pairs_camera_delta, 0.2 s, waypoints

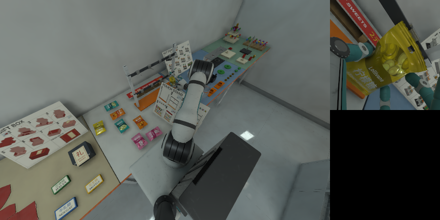R 86 -277 1072, -65 -45 61, 74 -55 38, 68, tips 0 -41 147, 110 -36 131, 24 34 147, -25 34 146, -111 -36 131. Base. Camera 864, 0 -57 -82

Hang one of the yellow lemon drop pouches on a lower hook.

position x=-13 y=-8 z=+11 rotation rx=+0.1 ry=+0.0 rz=-0.5 grip=-1 thumb thumb_x=+0 thumb_y=+1 thumb_z=-1 index index_x=+0 index_y=+0 index_z=+0 middle middle_x=+1 middle_y=+0 middle_z=+0 ring ring_x=-1 ring_y=+1 ring_z=+0 little little_x=+0 little_y=+0 little_z=+0 | base forward=+0 left=+1 turn_left=+0.0
